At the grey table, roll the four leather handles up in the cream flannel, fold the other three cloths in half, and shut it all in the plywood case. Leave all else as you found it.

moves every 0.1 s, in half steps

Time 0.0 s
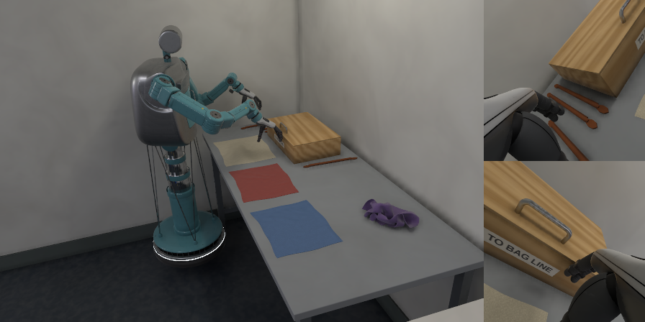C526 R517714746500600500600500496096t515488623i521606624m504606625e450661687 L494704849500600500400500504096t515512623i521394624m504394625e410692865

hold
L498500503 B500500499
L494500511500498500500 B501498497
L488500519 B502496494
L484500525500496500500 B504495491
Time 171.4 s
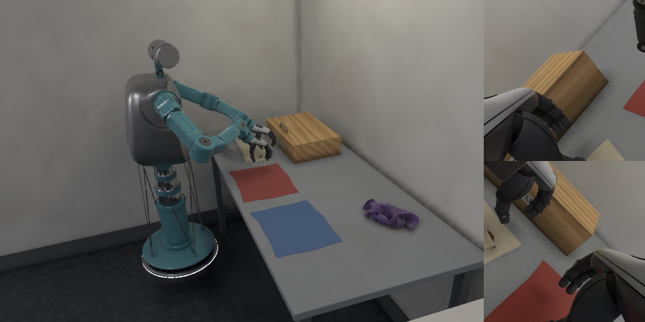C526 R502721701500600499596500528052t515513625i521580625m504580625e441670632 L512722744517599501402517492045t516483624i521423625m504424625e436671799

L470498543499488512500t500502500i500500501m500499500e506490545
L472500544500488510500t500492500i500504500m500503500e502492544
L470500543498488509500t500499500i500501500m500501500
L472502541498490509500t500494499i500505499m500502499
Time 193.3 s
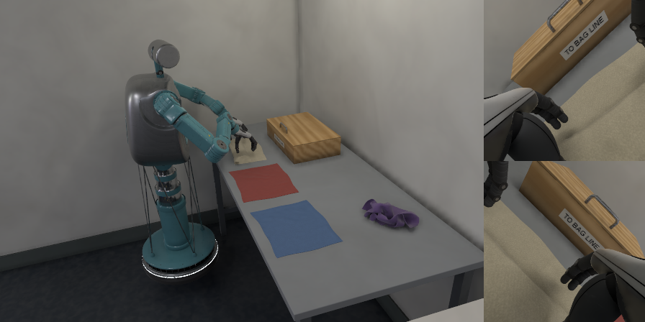C526 R483727747496600498596504527069t515504625i521588625m504588625e452689669 L472727793496600498404495473069t515496624i521412625m504412625e412675851

R500494500494500525500 L500496500494500525500
R500500500492500527500 L500500500492500527500
R499502502492500527500 L500500500492500527500
R499502502494500525500 L501502498494500525500
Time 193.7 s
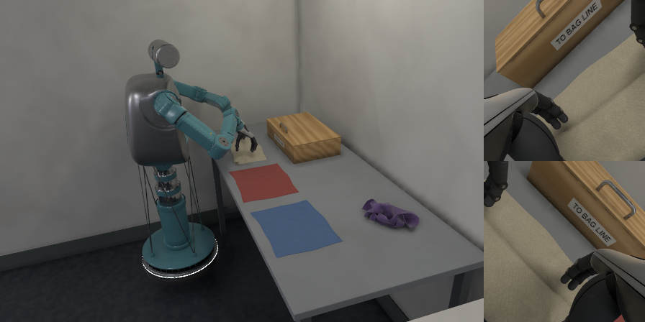C526 R482727747477597493593524527068t515505625i521588625m504588625e455687673 L471726793476597493407475474068t515495624i521412625m504412625e415673849

R498506499492500524500 L500506500493500522500e516490492
R498514499495500516500 L498516499495500516500
R498522499497500508500 L497522500497500510500
R497522500499500504500 L496522499
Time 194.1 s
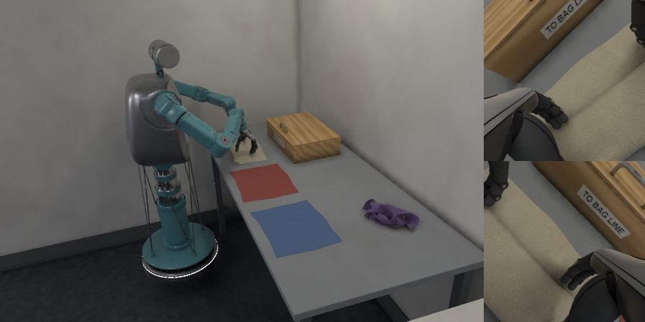C526 R481729747465593490589537525068t515505625i521588625m504588625e456687676 L470729793464593490411463475068t515495624i521412625m504412625e417673848

R497514500 L500514500
R500508500
L500502500
hold
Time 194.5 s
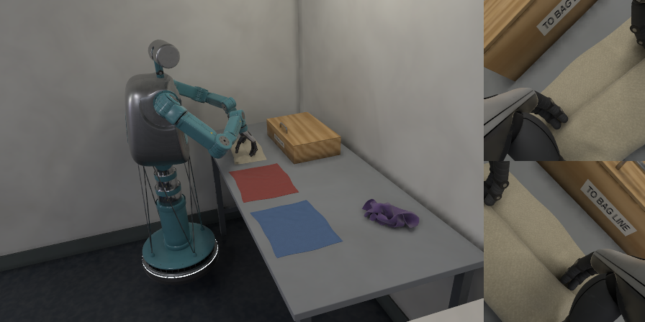C526 R481731747464593489589538526068t515505625i521588625m504588625e455688676 L470731793464593490411462475068t515495624i521412625m504412625e417673847

hold
R496498499 L496500499
R494498498 L493500500
R492500497e502496494 L491500498
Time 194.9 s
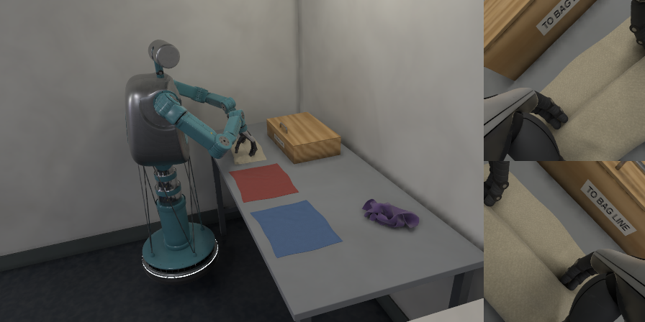C526 R480731746464593490589538526068t515505625i521588625m504588625e455688675 L469731793464593490411462475068t515495624i521412625m504412625e417674847

R490500497 L490500497
R488498496 L488500496
R488498496 L488500496
R488500496 L488500496
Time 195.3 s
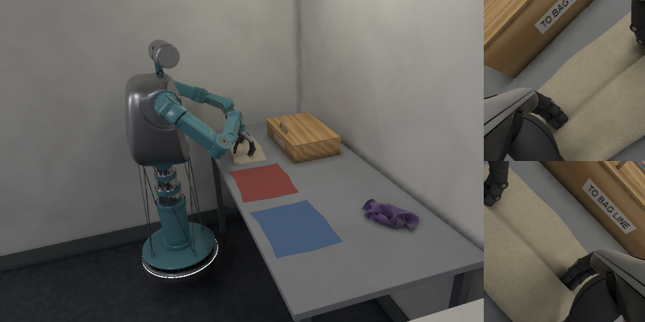C526 R478731746464593490589538526068t515505625i521588625m504588625e455687674 L467731792464593490411462475068t515495624i521412625m504412625e416674848

R487500498 L488498496
R488500496 L488498496
R488500496 L490500497
R488500496 L490500497
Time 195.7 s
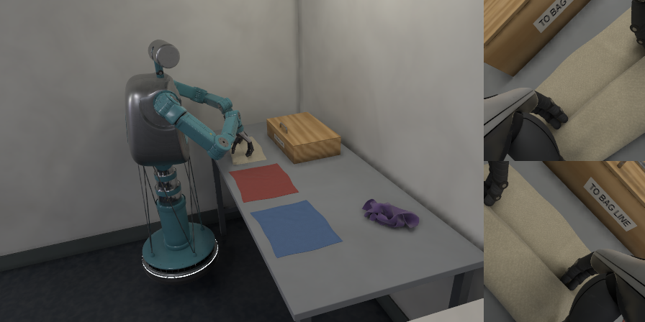C526 R475731745464593490589538526068t515505625i521588625m504588625e454688673 L465731791464593490411462475068t515495624i521412625m504411625e415674849

R487498498 L487500498
R487498498 L487500498
R488500496 L488498496
R488500496 L488498496
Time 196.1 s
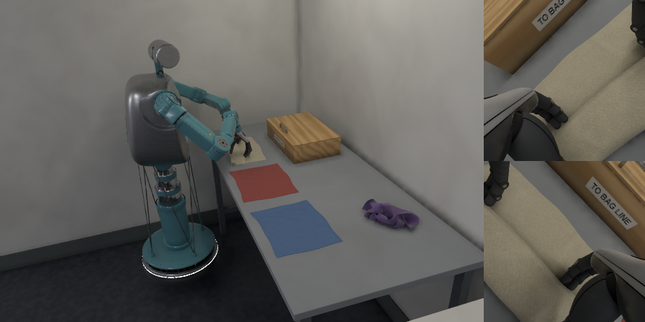C526 R473731744464593490589538526068t515505625i521588625m504588625e453689672 L462730791464593490411463475068t515495624i521412625m504411625e414675849

R488500496 L490500497m500500501
R491500498 L491500498
R494500498 L494500498
hold
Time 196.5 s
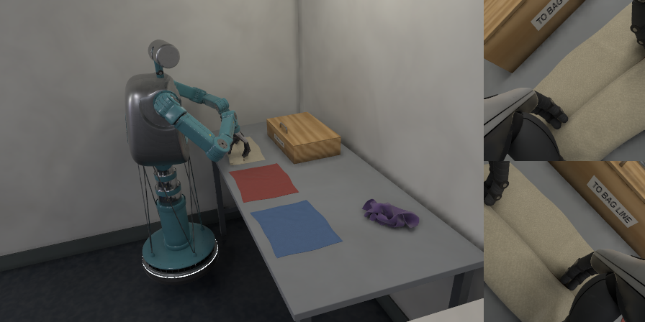C526 R471730744464593490589538526068t515505625i521588625m504588625e452689671 L460730790464593490411463475069t515495624i521412625m504411626e413675850

hold
Lm500501500
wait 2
R496500499502500494500t500494500i500506500m500506500 L496502499502500494500t500505500i500495500m500495499
R491502498502500487500 L491502498504500488500t500506500i500494500m500493499
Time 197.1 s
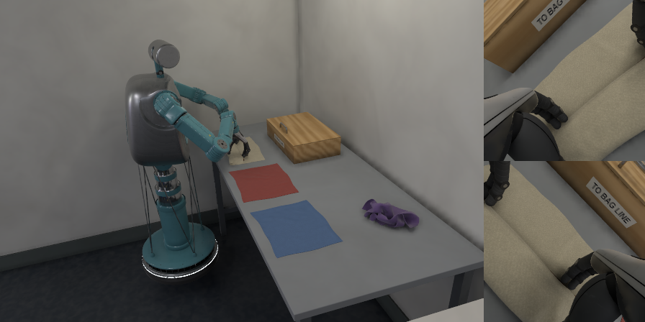C526 R470731744467594490590535526074t515502625i521592625m504591625e452689671 L460731790466594491410465475073t515497624i521409625m504409625e413675850

R488504496503500482500 L488502496505500484500
R488504496506500479500 L488504496506500479500m500497500
R490508497508500476500 L490508497506500475500
R491510498508500473500 L491510498508500473500
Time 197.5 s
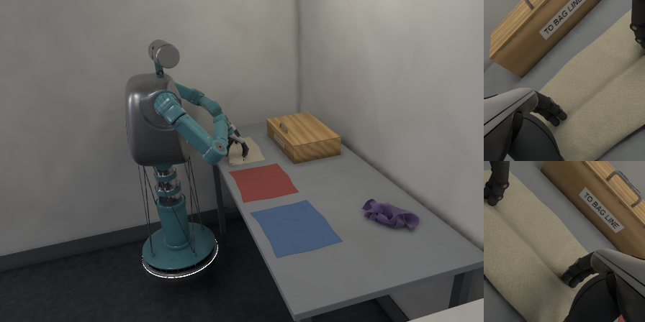C526 R469732743482598495594519527080t515499625i521594625m504594625e449691667 L458732790482598495405482473081t515501624i521406625m504405625e410678851

R491510498508500473500 L491510498508500473500m500501500e485510504
R494510498508500473500 L491512498506500475500
R495510496507500478500 L496510499507500478500
R496510499506500482500 L496508499506500482500
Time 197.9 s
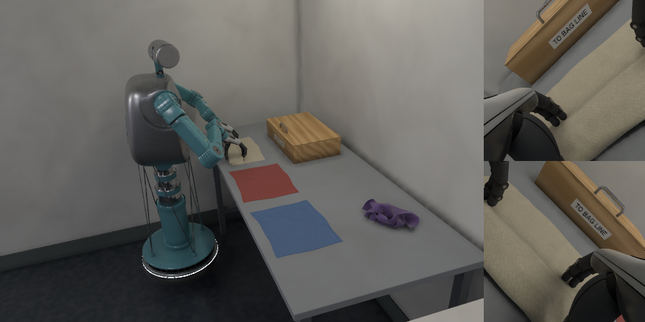C526 R468734743500600500596500527080t515499625i521594625m504594625e445693663 L457734789500600500404500473080t515501624i521406625m504406625e406680851

R497506500504500488500 L498506499504500488500
R497504500502500491500 L498504499502500491500
hold
R500500500
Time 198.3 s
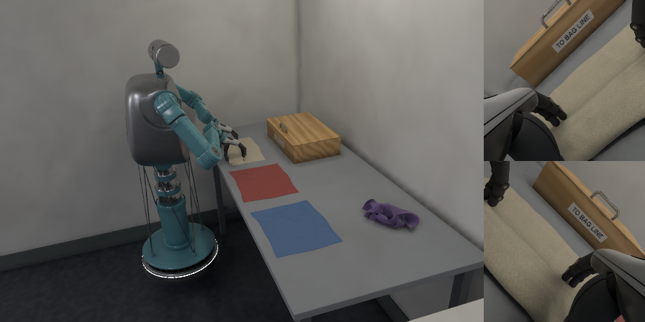C526 R468735743506600501596494527080t515499625i521595625m504594625e443694662 L457735789505600501404505473080t515501624i521406625m504406625e405682851

hold
hold
R503500500t500505500i500493500m500494500 L503500500t500494500i500506500m500506500
R506500502t500510500i500488500m500489500 L506500502t500488500i500512500m500512500
R509500502499500502500t500511500i500487500m500488500 L508500503499500502500t500488500i500513500m500512500
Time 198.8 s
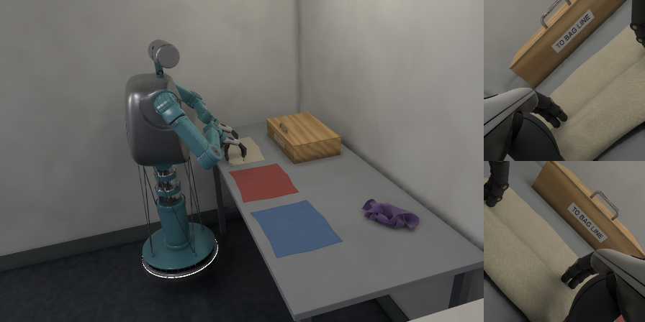C526 R469735743505600501596494527071t515503625i521589625m504589625e443694662 L458734789505600501404505473070t515496624i521411625m504411625e405682851

R508500503500500503500t500511500i500497500m500488500 L506500502499500504500t500488500i500512500m500512500
R506500502499500504500t500511500i500502500m500502500 L506500502t500489500i500512500m500512500
R507502500499500504500t500506500i500495500m500498500 L507498500500500503500t500490500i500507500m500510500
R507502500499500504500t501513500i500489500m500494499e510492503 L506502502499500504500t500491500i500505500m500505500
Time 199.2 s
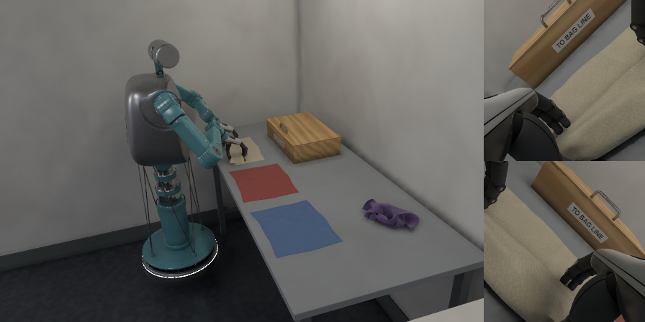C526 R470734744504600501596496527064t515509625i521587625m504588625e444694663 L459734790503600501404503473049t514487625i521423625m504423626e406681851

R509502502499500504500t501518499i499483499m500489499 L506504502t501496500i500503500m500502500
R508502503498500503500 L505504504499500504500t502488498i500508499m500505498
R506504502498500503500t501514499i500490499 L506504502498500506500t502480497i500513498m500508498
R507508500499500504500t501511498i500491499m500493499 L506506502t502480496i500513497m500509498
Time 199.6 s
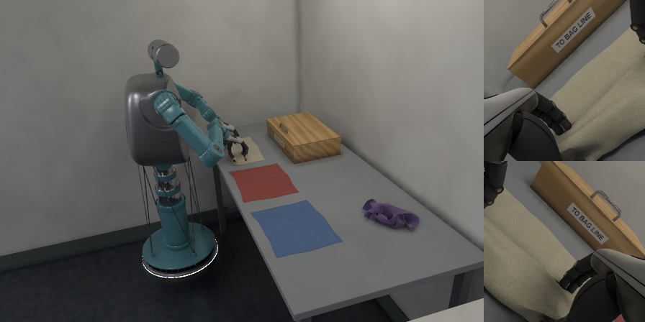C526 R472733744502600500596498527049t515515625i521578625m504581625e446692664 L461733790501600500404501473036t515479624i521429625m504426624e407680851

R507510500498500506500t500504499i500494500 L504510501499500504500i500510498m500507499
R507510500m500495500 L503512502500500507500t501492498m500505500
R507510500496498505500t500504500i500494500m500496500 L508504503t500496500i500504500m500504500
R506510499498498506500m500496500 L508504503499500504500t500500501i500501501
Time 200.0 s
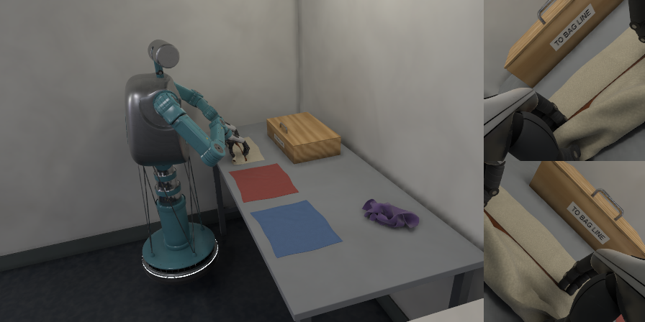C526 R474733745499600500596501527047t516515624i521576625m504578625e447692665 L462733790498600499404498473016t516467622i521439623m504434624e408680851

R506510499t500506500i500494499 L508504503t499502501i500499501m500502501
Lt499503501i500499501
R498510499498500503500m500497500 Lt499503501i500499501
L498504499499500502500t499503501
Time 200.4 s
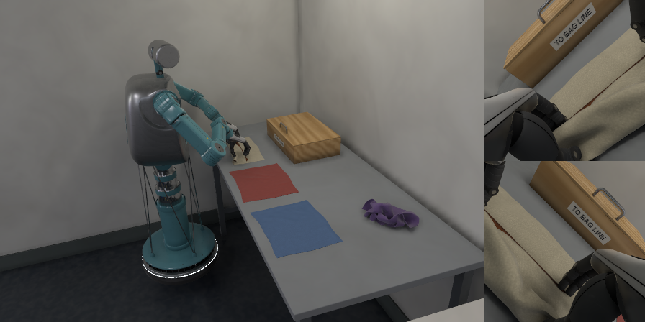C526 R475733745498600499596502528045t516516624i520575625m504576625e448691665 L463733791497600499404497473018t516469623i521438624m504435624e408679851

hold
Rm501497500 Lt500502501m500501501
Rt499506499 Lt500502501
Ri500495500
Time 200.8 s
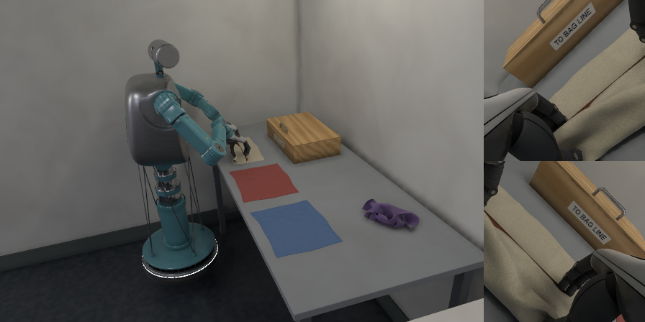C526 R475733745498600499596503527044t516516624i521575625m504576625e448691665 L463733791497600499404497473021t515472624i521437625m504436625e408679851

Rm500497500
hold
R497510498500500500500 L500504500501500498500i500499501
R498502499502500494500t500499500i500501500m500502500 L506498502503500492500t500506500i500492501m500493501
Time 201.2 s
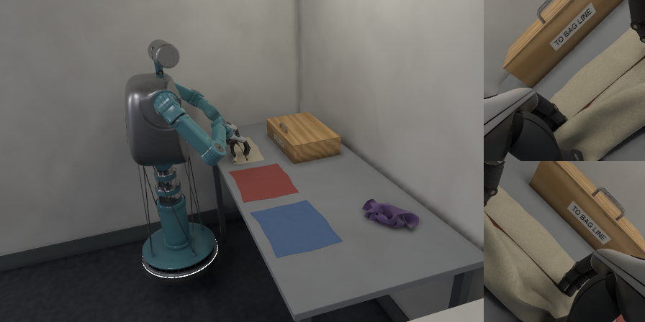C526 R475732745498600500596502527042t516518624i521574625m504575625e448691665 L463733791497600499404497473022t515474624i521437625m504436625e408679851

R498496499502500487500t500490501i500511501m500511501 L509494502504500485500t500517500i500479501m500480501
R503494500503500482500t499485500i501517500m500516500 L508492503505500484500t500523500i500474500m500478501e499500502
R503494500505500484500t499485500i500516500 L503494502505500484500t500519500i500479500m500480500e499500502
R503494500505500484500t500492500 L504496501505500484500i500489499m500489499
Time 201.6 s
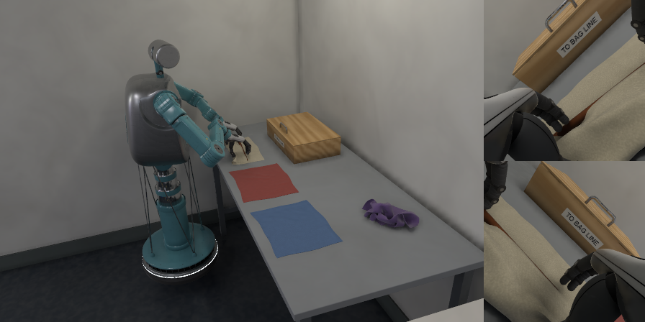C526 R476731745509600502596491527069t515505624i521589626m504589625e446692664 L465732792508600503404509473066t515494625i521412626m504414626e408679851

R502494501505500484500 L503498500505500484500m500494499
R502494501505500484500m500501500 L503496500505500484500
R502494501505500484500 L502496501505500484500
R502494501505500484500 L502496501505500484500
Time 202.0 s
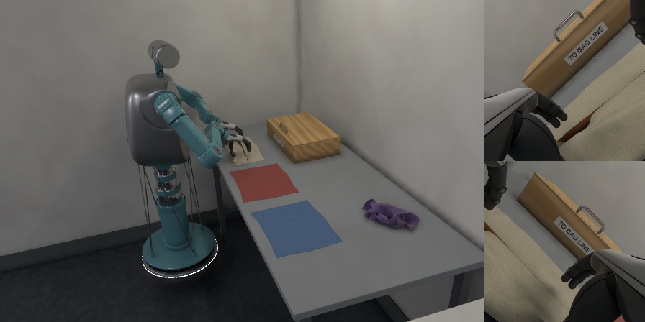C526 R477730745521598506594479527075t515502625i521592626m504591625e444693662 L466731792520598506406521474075t515498625i521408625m504408625e406681851

R502494501504500485500 L502496501504500485500
R502498501502500491500 L503496500502500491500
R503500500 L506498502
L507498500
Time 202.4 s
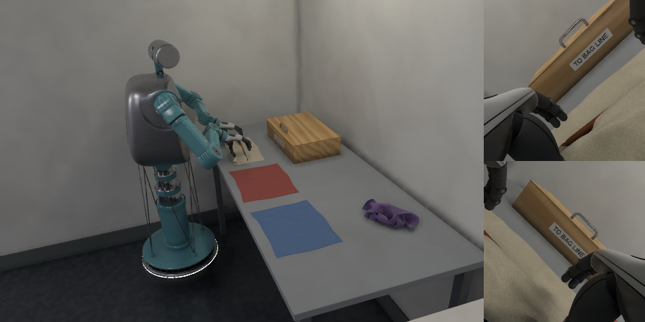C526 R477729746528596507592472526075t515502625i521592626m504592625e443694662 L467730792527596508408528474075t515498625i521408625m504408625e405682851

R500500500 L506498502
L506498502
L506500502
L506500502
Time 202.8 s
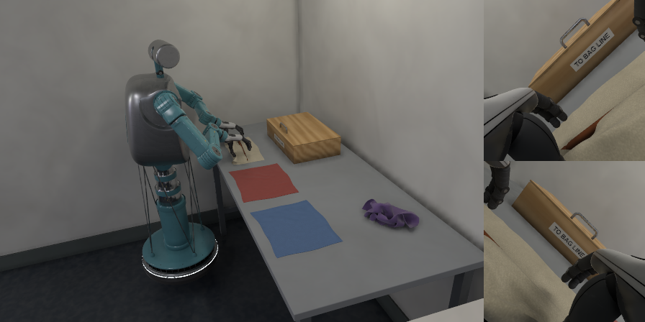C526 R477729746527596507592472526075t515502625i521592626m504592625e443694662 L468730792527596508408528474075t515498625i521408625m504408625e406682851

L506498502
hold
hold
hold
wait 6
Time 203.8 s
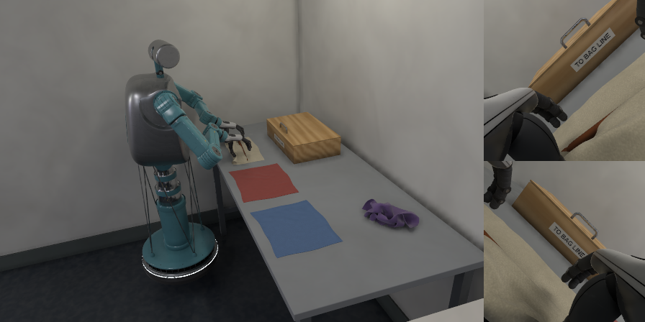C526 R477729746527596507592472526075t515502625i521592626m504592625e443694662 L469729793527596508408528474075t515498625i521408625m504408625e406681851

hold
hold
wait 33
R503496500498500506500 L502496501498500506500
R504492501498500513500e516488505 L504492501496500512500
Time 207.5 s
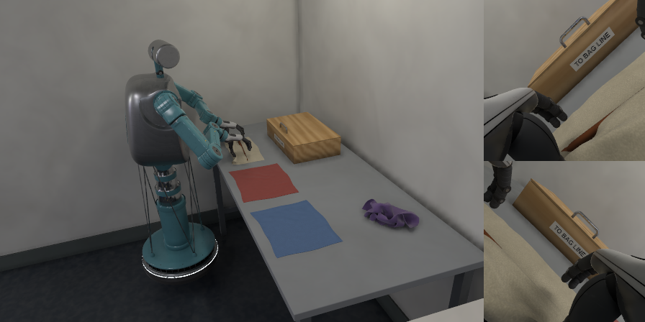C526 R477729745524597506593475526075t515502625i521592626m504592625e444694662 L469729793524597507407525474075t515498625i521408625m504408625e406681851

R508488503496500519500 L504488501494500518500
R509488502493500522500 L504486501495500524500
R508488503492500524500 L504486501494500525500e520476503
R509488502492500524500 L504486501494500525500e520474503
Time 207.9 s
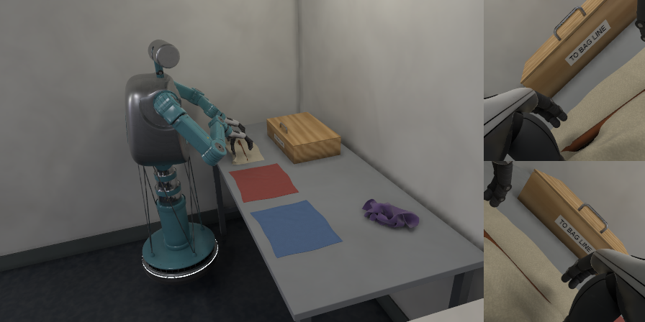C526 R478726746508600502596492527075t515502625i521592626m504592625e448691665 L469726793508600502404508473075t515498625i521408625m504408625e409677851

R509490502494500525500 L504490501492500524500
R508494503495500524500 L506494502492500524500
R508498503495500524500 L506498502494500525500
R506502502492500524500 L506502502494500525500
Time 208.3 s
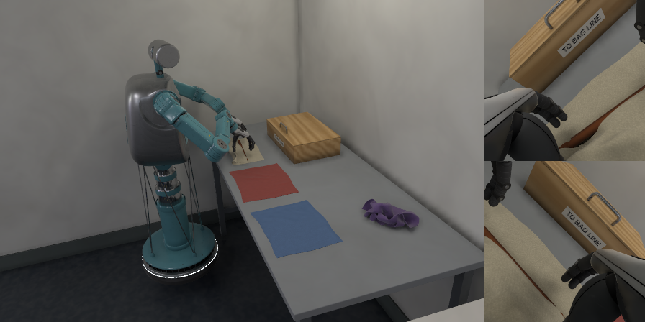C526 R479725746490599497596510527075t515502625i521592626m504592625e452689668 L470725793490599497404489473075t515498625i521408625m504408625e413674851

R506502502492500524500 L507502500493500522500
R506504502494500525500 L506504502493500522500
R506508502494500525500 L506506502494500525500
R506510502493500522500 L506510502492500524500
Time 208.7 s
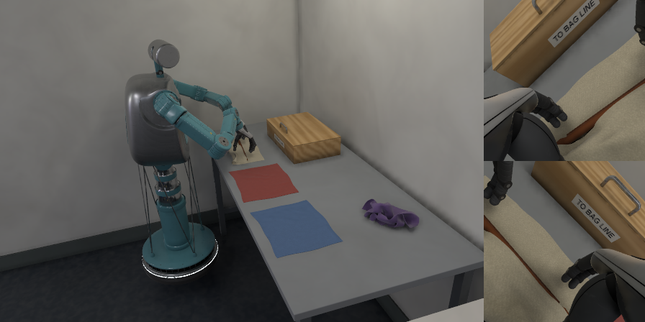C526 R480727746472596492592529526075t515502625i521592626m504592625e455687673 L470726793472596492408471474075t515498625i521408625m504408625e416672849

R504518501496500515500 L504518501495500516500
R500522500498500509500 L500524500
R498520499 L497520498
R498514499 L497512500500500500500
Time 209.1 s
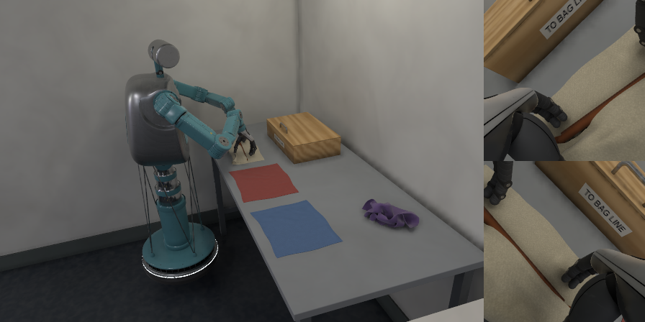C526 R480730746467594490590535526075t515502625i521592626m504592625e455687674 L470730793467594491410466474075t515498625i521408625m504408625e416673848

L499506502
hold
L500502500
hold
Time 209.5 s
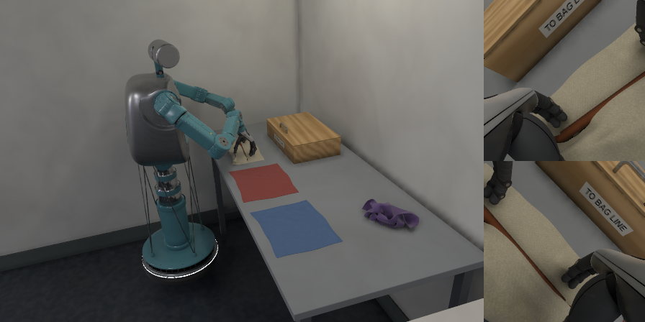C526 R480731746467594490590534526075t515502625i521592626m504592625e454688674 L470731793467594491410466474075t515498625i521408625m504408625e416674848

hold
R498500499 L497500498
R494500498 L494498498
R491500498 L490500497
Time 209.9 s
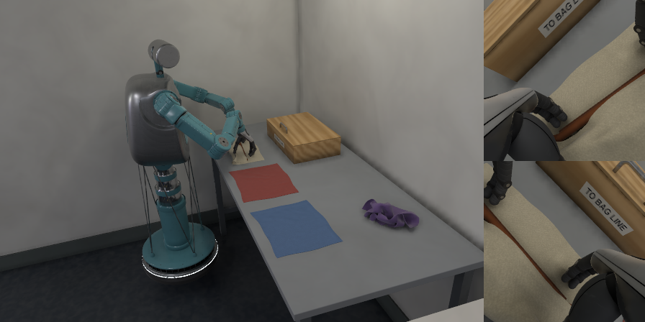C526 R479731746467594490590534526075t515502625i521592626m504592625e454688674 L469731793467594491410466475075t515498625i521408625m504408625e416674848

R490500497 L487500498
R490500497 L487500498
R488500496 L488500496e499496504
R488500496e502498494 L488500496
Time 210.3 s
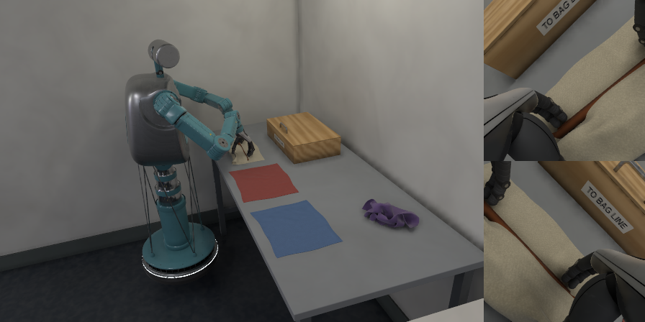C526 R476731745467594491590534526075t515502625i521592626m504592625e453689673 L467731792467594491410466474075t515498625i521408625m504408625e415674849

R488500496 L488498496
R490500497 L485500496
R490502497 L485500496
R488500496 L485500496
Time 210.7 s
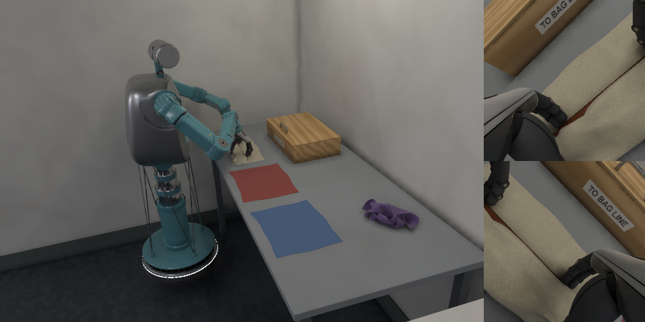C526 R474731745467594491590534526075t515502625i521592626m504592625e453689672 L464731791467594491410466475075t515498625i521408625m504408625e414674849

R488500496 L488500496
R488500496 L488500496
R490500497 L488500496
R491500498 L490502497
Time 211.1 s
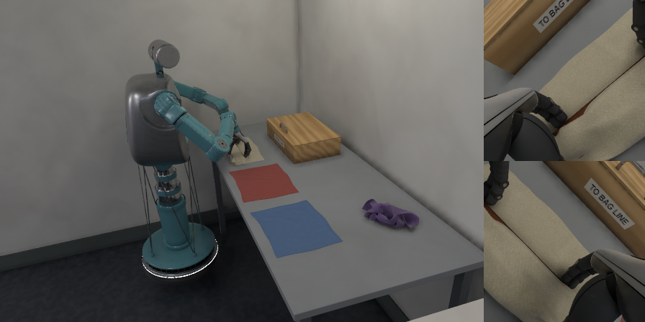C526 R472731744467594491590534526075t515502625i521592626m504592625e452689671 L461731790467594491410466474075t515498625i521408625m504408625e413675850

R493500500 L494502498
L496500499
hold
hold
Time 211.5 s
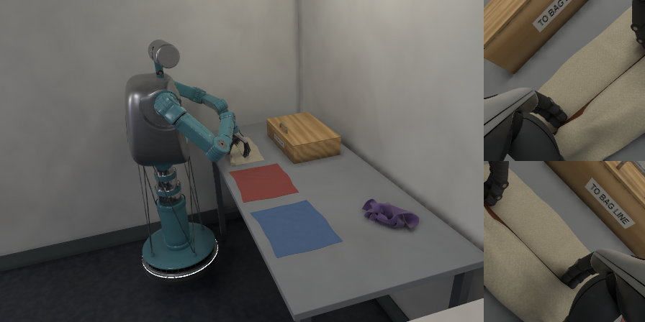C526 R471731744467594490590534526075t515502625i521592626m504592625e452689671 L460731790467594491410466474075t515498625i521408625m504408625e413675850

hold
hold
R497504498502500491500t500496500i500503500m500504500 L497504498502500494500t500503500i500497500m500497500
R492506497505500484500 L492506497504500485500
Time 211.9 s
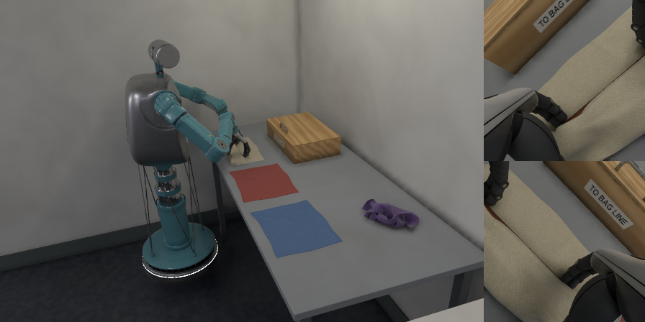C526 R471731744471595491592530526079t515500625i521594626m504594625e452690670 L460731790470595492409469474078t515500625i521407625m504407625e413675850

R490508497507500478500t500497500 L490508497507500478500t500503500
R490510497506500475500 L490508497508500473500
R491510498508500473500 L491510498508500473500
R491512498508500473500 L491512498506500475500
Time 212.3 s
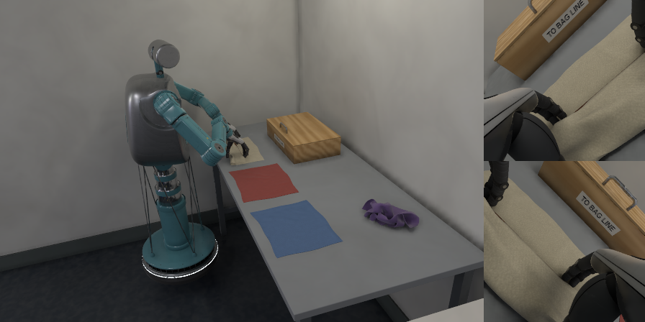C526 R470733743489599497596512527082t515498625i521595626m504595625e448692666 L459733790488599497404488473082t515502625i521405625m504405625e409678851

R494512498507500478500 L494510498507500478500
R496508499504500481500 L497508498506500479500e491508498
R498506499502500487500 L498506499504500485500
R498504499503500492500 L497504500
